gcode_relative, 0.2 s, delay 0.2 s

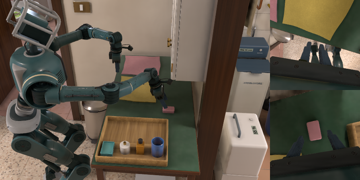R 683 -157 67, 39 -16 -91, -34 -94 2, 68. L 468 118 164, 0 0 -100, -27 -96 0, 23. Base. Camera 201 -1397 1116, 19 79 -59, 97 -25 -2

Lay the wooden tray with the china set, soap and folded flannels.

T1 G91 G1 X0.1 Y0.3 Z-1.2
T2 G91 G1 X0.0 Y0.0 Z0.0 A0.0 B0.0 C0.0 S22.2
